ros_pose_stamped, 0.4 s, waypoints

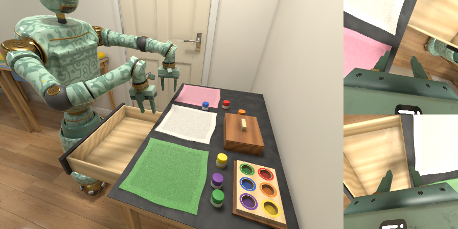R 603 -127 867, 14 9 -99, 99 3 14, 47. L 632 97 883, -1 1 -100, -99 -13 0, 57. Base. Camera 907 -729 1298, -24 79 -56, 95 30 1
right_pose: {position: {x: 0.6032, y: -0.1267, z: 0.8674}, orientation: {x: 0.692, y: 0.717, z: 0.080, w: 0.021}}
right_gripper: {position: 0.0475}
left_pose: {position: {x: 0.6322, y: 0.0965, z: 0.8834}, orientation: {x: -0.753, y: 0.658, z: 0.005, w: 0.002}}
left_gripper: {position: 0.0570}
base: {forward: 0.0000, left: 0.0000, turn_left: 0.000}

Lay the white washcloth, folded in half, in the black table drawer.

right_pose: {position: {x: 0.6375, y: -0.0949, z: 0.8770}, orientation: {x: 0.705, y: 0.709, z: -0.006, w: -0.002}}
right_gripper: {position: 0.0515}
left_pose: {position: {x: 0.6425, y: 0.0933, z: 0.8776}, orientation: {x: -0.708, y: 0.706, z: 0.003, w: 0.004}}
left_gripper: {position: 0.0540}
base: {forward: -0.0003, left: -0.0001, turn_left: -0.001}
